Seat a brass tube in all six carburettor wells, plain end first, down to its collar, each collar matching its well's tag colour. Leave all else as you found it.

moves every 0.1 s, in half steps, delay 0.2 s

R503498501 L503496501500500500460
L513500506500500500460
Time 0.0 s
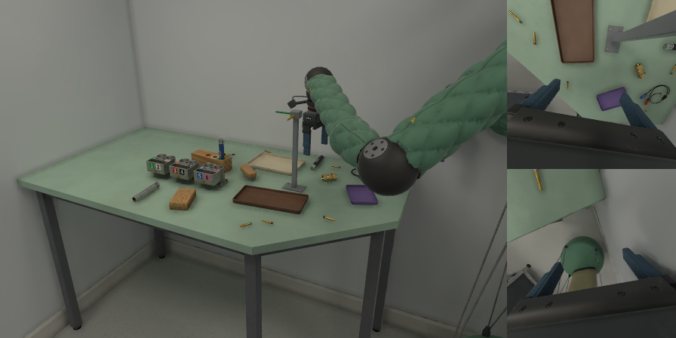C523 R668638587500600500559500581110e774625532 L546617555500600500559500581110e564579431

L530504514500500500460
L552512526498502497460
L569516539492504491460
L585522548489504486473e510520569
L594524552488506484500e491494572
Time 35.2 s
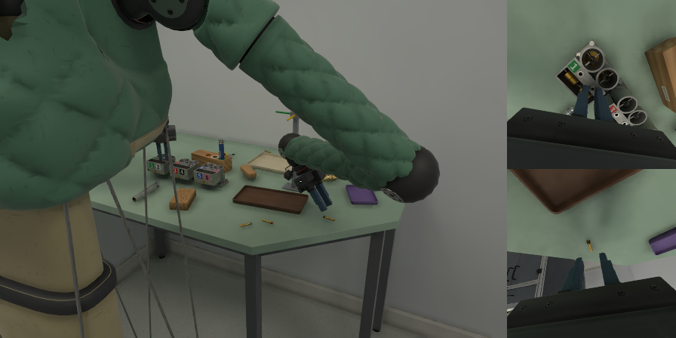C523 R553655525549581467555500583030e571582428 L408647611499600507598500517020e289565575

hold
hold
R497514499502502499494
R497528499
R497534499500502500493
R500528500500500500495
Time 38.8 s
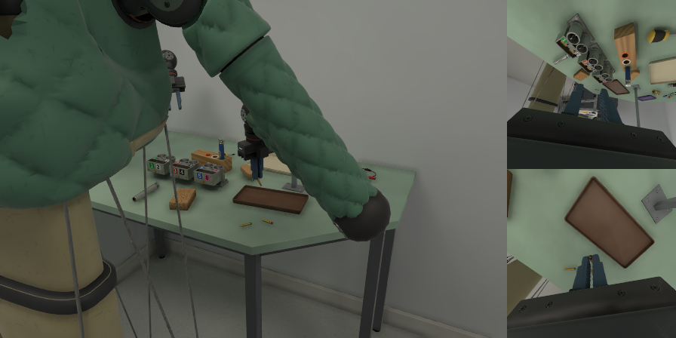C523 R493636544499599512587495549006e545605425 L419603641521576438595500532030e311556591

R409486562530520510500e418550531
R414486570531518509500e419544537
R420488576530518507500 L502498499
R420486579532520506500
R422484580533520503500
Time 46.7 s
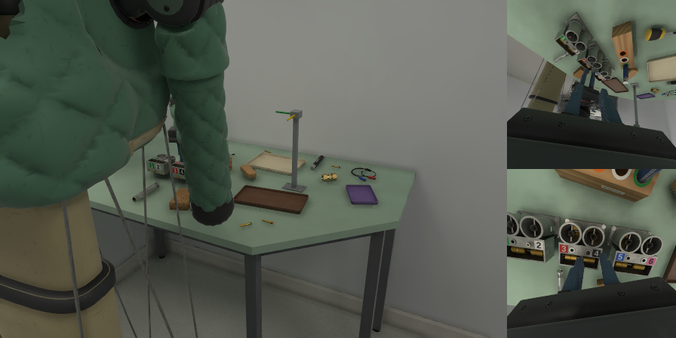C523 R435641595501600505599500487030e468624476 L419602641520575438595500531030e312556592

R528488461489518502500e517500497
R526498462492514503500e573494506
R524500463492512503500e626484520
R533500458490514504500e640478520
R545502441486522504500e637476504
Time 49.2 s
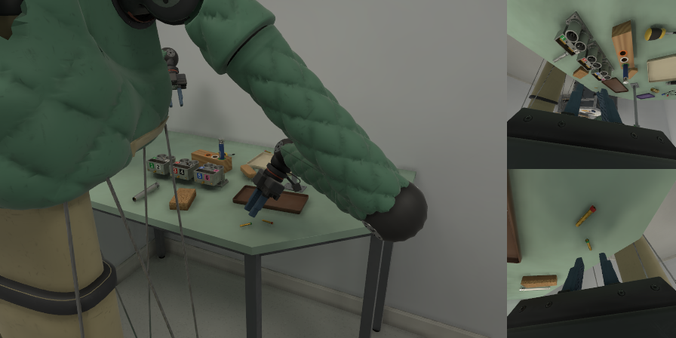C523 R492655517445581479535500406030e558592408 L419602641520575438595500531030e312556592

hold
hold
hold
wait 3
R497498499500502500500
hold
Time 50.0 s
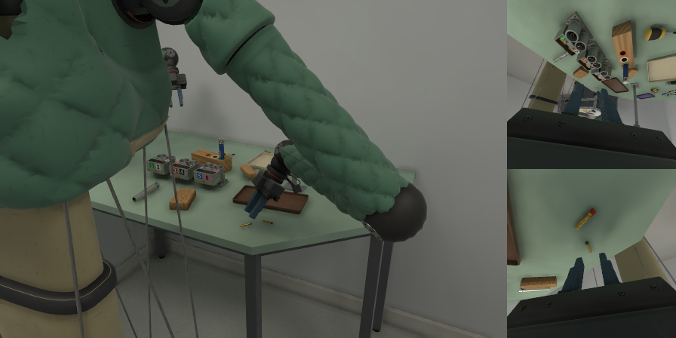C523 R492655517445581479535500406030e559592408 L419602641520575438595500531030e312556592

R497498499
hold
hold
R499514498500498500494
R497528499
R497534499500500500493
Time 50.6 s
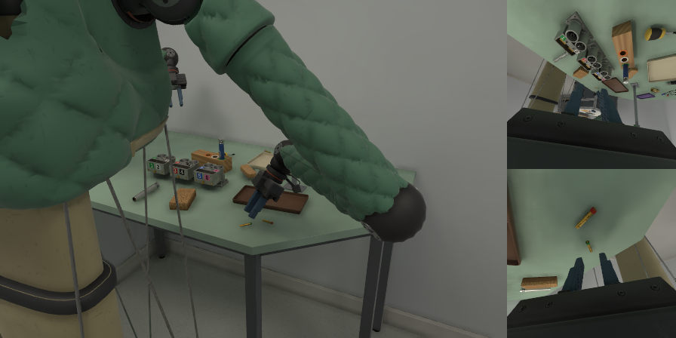C523 R491655517445581480534500406030e558592408 L419602641520575438595500531030e312556592

R499528498500500500496
R499520498
R500512500
hold
hold
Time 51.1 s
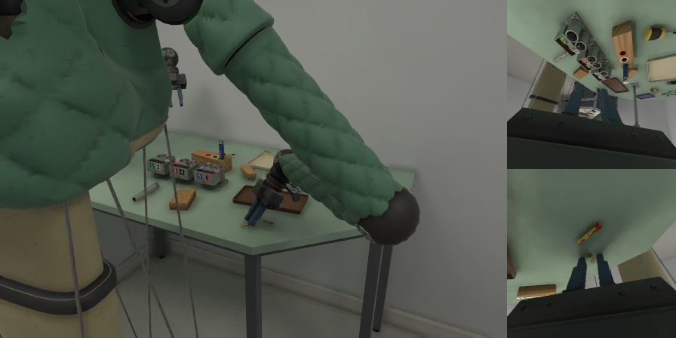C523 R491663517445581479535500406020e556594409 L419602641520575438595500531030e312556592

R499500498502500499493
hold
R499500498500500500495
hold
R497500499500500500497
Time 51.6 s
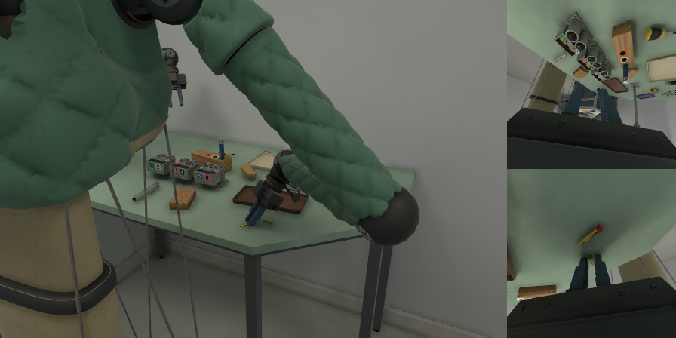C523 R491663517445581479535500407007e556594409 L419602641520575438595500531030e312556592

hold
hold
hold
R499478498502500499500
R497456499502500496500
R497430499505494490500
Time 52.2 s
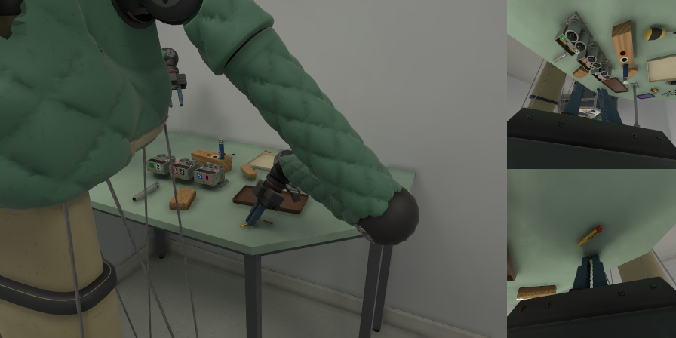C523 R491663517445581479536500407006e556594409 L419602641520575438595500531030e312556592

R492418503507488481500
R481416519512484474500
R464428537513482468500
R445452556513480468500
R432468571514480470500
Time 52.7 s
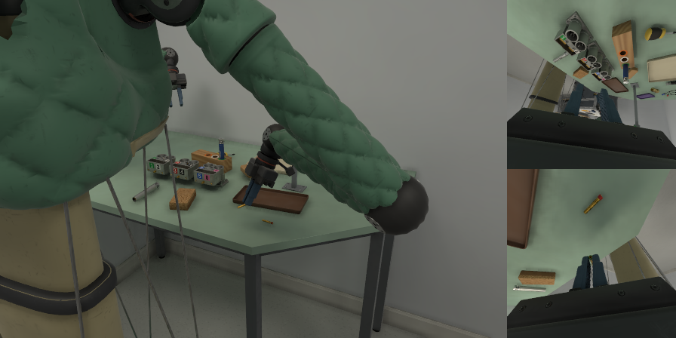C523 R488644521462591481545500411006e560592416 L419602641520575438595500531030e312556592

R424480578513482473500
R424484578515482472500
R426486577516482473500
R424484578518482472500
R424484578518482472500
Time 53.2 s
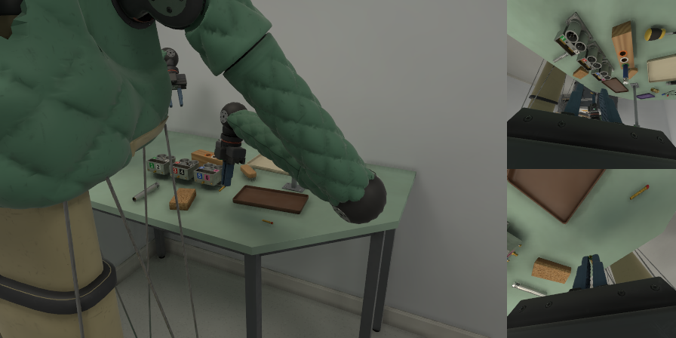C523 R471639539487598488558498418006e551601439 L419602641520575438595500531030e312556592

R425486580519482474500
R427486579519482474500e444502621
R425484580519484474500e444496621
R425484580522482474500e440490616
R424484581522482474500e437488610
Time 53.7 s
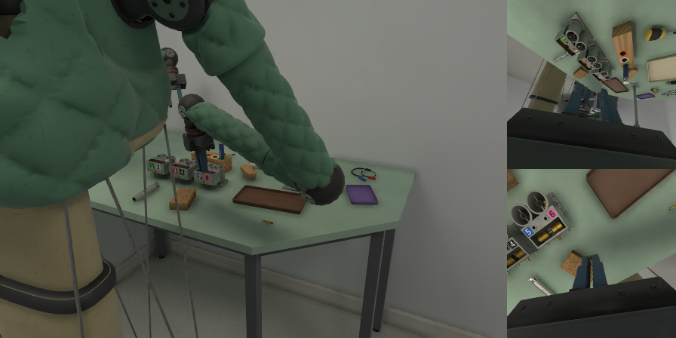C523 R450636562514599506570494429006e533605475 L419602641520575438595500531030e312556592

R424484581523482476500e436482609
R422484582523482476500e434476605
R422484582525482475500e435472600
R424484581526482477500e434470594
R424484581527482479500e433468589
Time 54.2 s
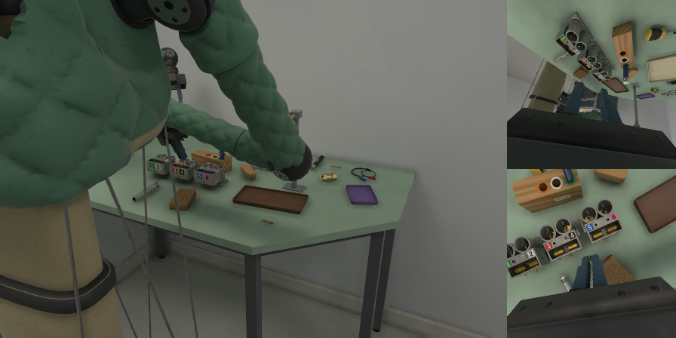C523 R432633582532591526578490438006e520602497 L419602641520575438595500531030e312556592

R424484581527482479500e430464584
R424484581527484479500e429462578
R424486581528484480500e425462573
R432494571526484481500e434468560
R445506558524484485500e445476544
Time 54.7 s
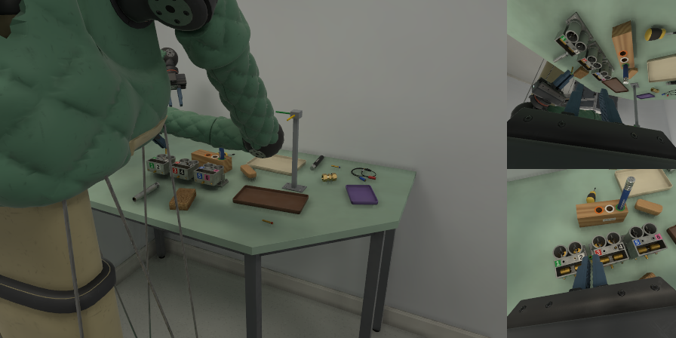C523 R409629606544573553585487448006e499592522 L419602641520575438595500531030e312556592

R463518540517488489500e458486527
R479524520508494495500e469496510
R493518507e482500505
hold
hold
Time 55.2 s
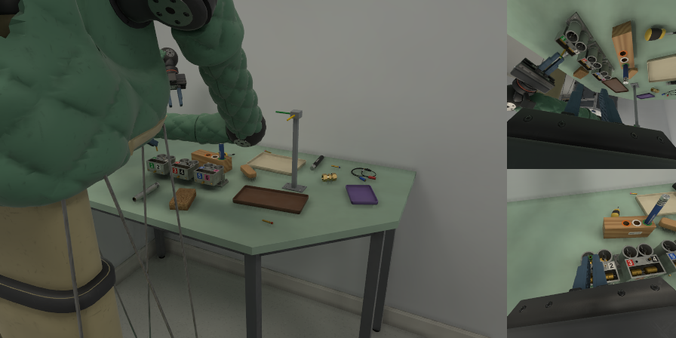C523 R400633615545561565587485454006e491589528 L419602641520575438595500531030e312556592

hold
hold
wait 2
R502496496
hold
R502496496
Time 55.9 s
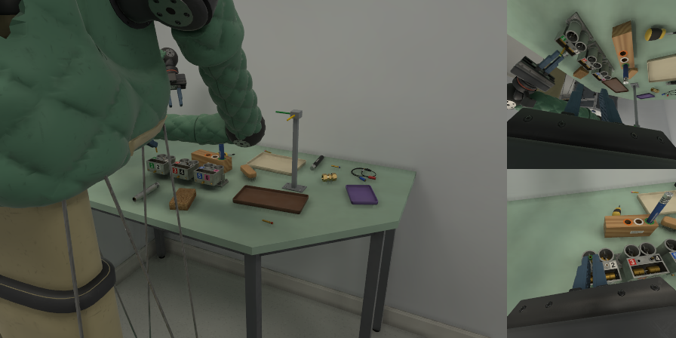C523 R400634615545561565587485454006e490589528 L419602641520575438595500531030e312556592

hold
hold
R501518497
R501538497
R502536496502500499500
R501516497
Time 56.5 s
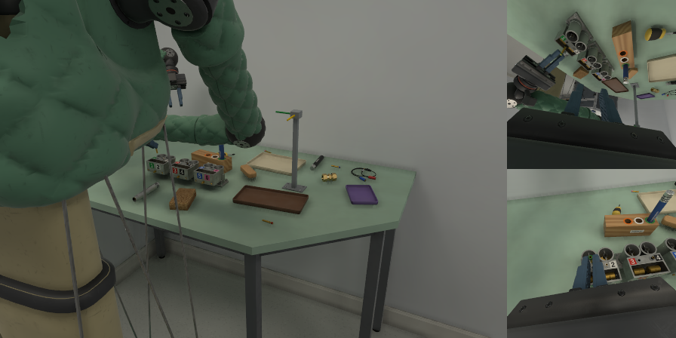C523 R400637615545562565587485454006e490589528 L419602641520575438595500531030e312556592

R499502498
R497500499502500503500
R502498499508500516500
R507498496512500526500e529510482
R509498492510500520500
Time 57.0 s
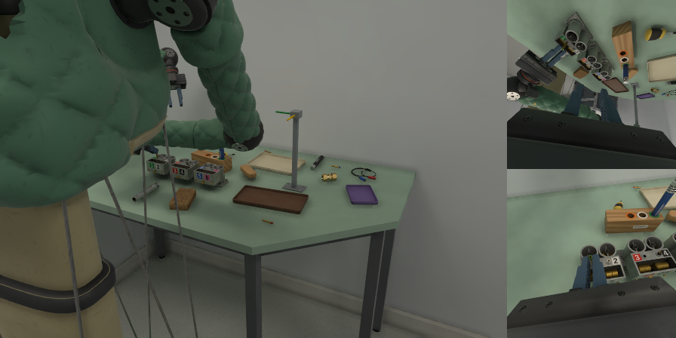C523 R400640616543561567588490453007e490592525 L419602641520575438595500531030e312556592

R505498492505500508500
R501500494
R502502499
hold
hold
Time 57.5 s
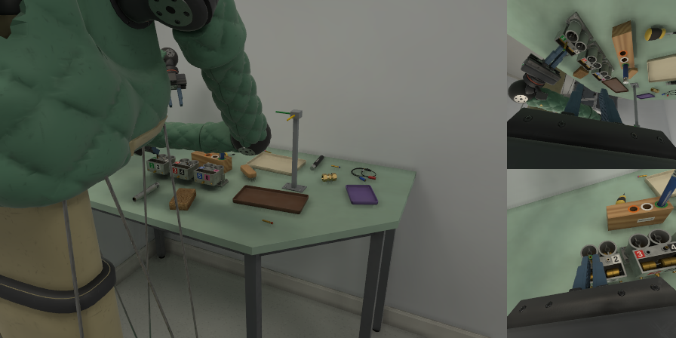C523 R401641615537562569588500453006e494593523 L419602641520575438595500531030e312556592

hold
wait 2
R501498497
R501500497
R501504497
R501506497
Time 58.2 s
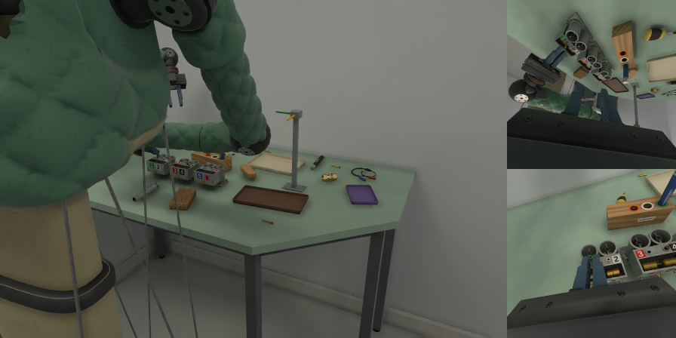C523 R401641615537562569588500453006e494594523 L419602641520575438595500531030e312556592

R501506497497500502500
R502508496490500506500
R501508494480500510500
R501506494474500514500e497500502
R501506494468500517500
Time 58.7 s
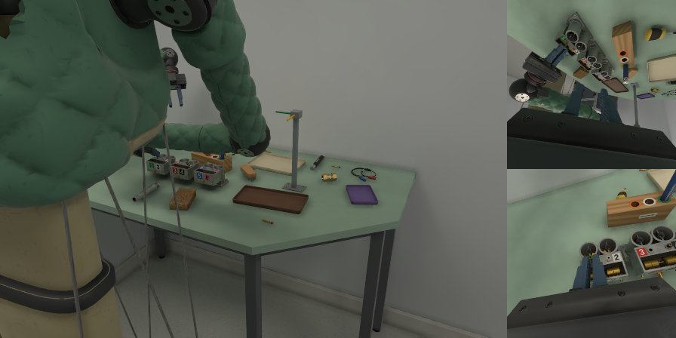C523 R401643615535566567588500453007e494594522 L419602641520575438595500531030e312556592

R501504494467500519500
R501504494465500520500
R501502494465500520500e490496506
R501502494466500517500
R501502494466500517500
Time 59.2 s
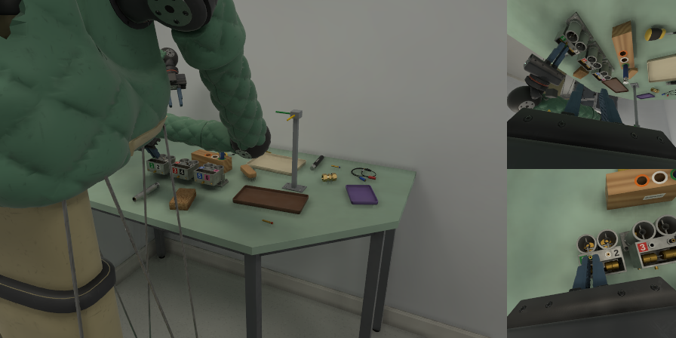C523 R400645615522588542588500453007e494595521 L419602641520575438595500531030e312556592

R501504494466500517500
R501504494467500519500
R502504496468500517500
R502502496472500515500
R502502496480500510514
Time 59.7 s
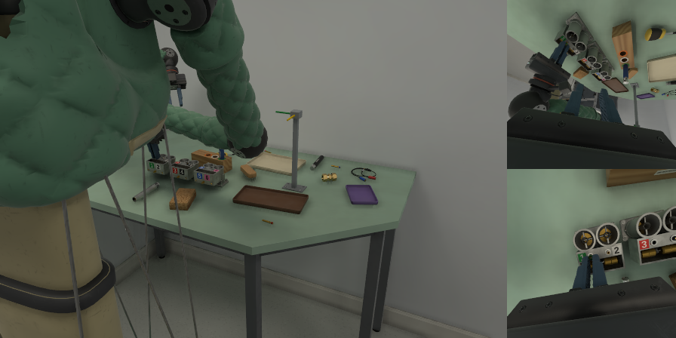C523 R400647614507599515589500454006e491595521 L419602641520575438595500531030e312556592

hold
hold
hold
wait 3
R504476495500502500510e498488515
R509458492498506501500
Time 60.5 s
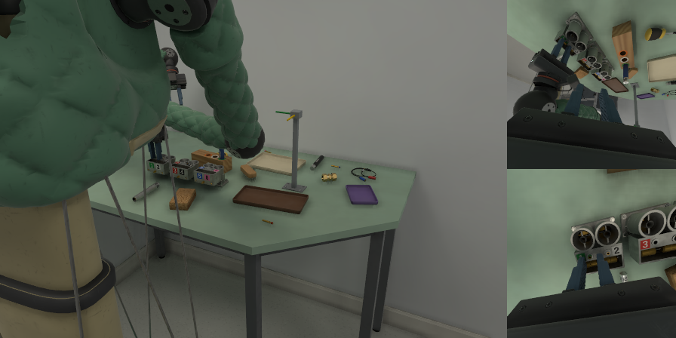C523 R400647614503600506589500454020e490595521 L419602641520575438595500531030e312556592

R523448481495514503500
R539456464492524505500
R557472445490532506500
R573488433488534507500
R581500426488534510500e554534433
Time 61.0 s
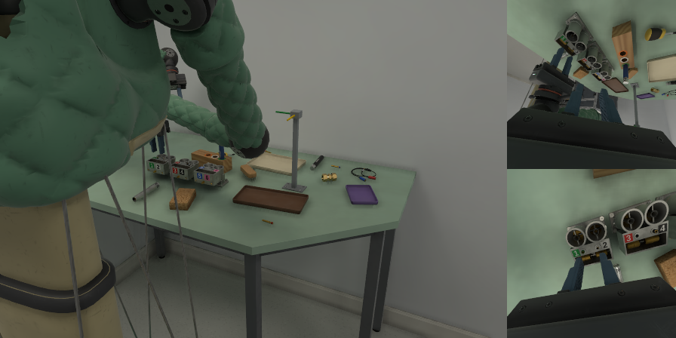C523 R405639611502600503584500445030e494596520 L419602641520575438595500531030e312556592

R582504424490534511500
R584504423490536511500
R581504426490534511500
R582504424490534511500
R582506424490534511500e551522409
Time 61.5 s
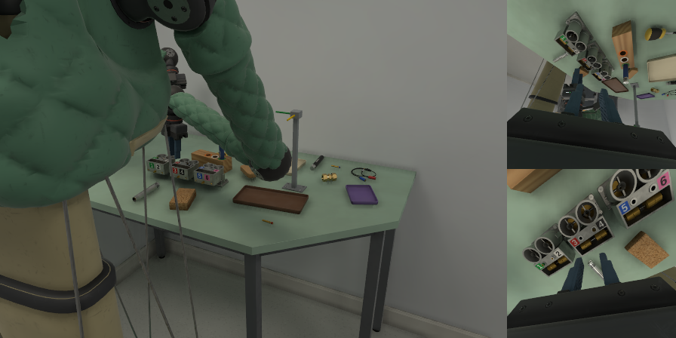C523 R424638593492600495563501423030e508606500 L419602641520575438595500531030e312556592

R581506426493532511500
R584506423494534513500
R581504426494534513500
R581504426494534513500
R577504428496532512500
